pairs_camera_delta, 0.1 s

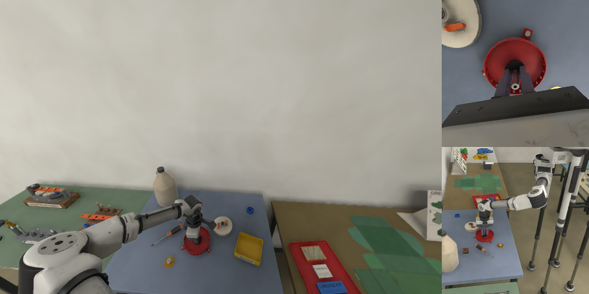R -114 429 696, 0 87 49, -6 49 -87, 20. Base. Camera 748, 0 -87 -49

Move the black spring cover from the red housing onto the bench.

position x=+0 y=-17 z=-10 grip=-20 | base forward=+0 left=+0 turn_left=+0.0
